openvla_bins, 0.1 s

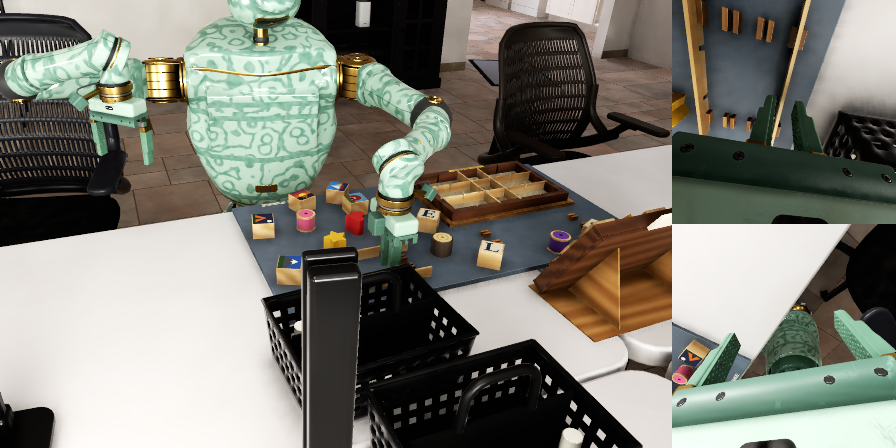R -448 -149 1234, -3 88 48, -93 -21 31, 110. L 104 76 1127, -2 87 49, 36 47 -81, 20. Base. Camera 681, 3 -87 -49

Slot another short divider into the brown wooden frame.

128 128 128 128 128 128 255 128 131 130 128 128 128 47 128 128 128
